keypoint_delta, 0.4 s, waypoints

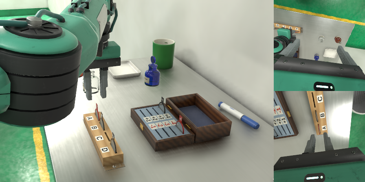R -92 343 692, 0 100 0, -94 0 -35, 24. L -212 108 821, 0 100 0, -35 0 94, 110. Camera 433, 1 44 90, 100 -2 0

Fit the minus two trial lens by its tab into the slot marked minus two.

R499501498 L500500500500500500500500500
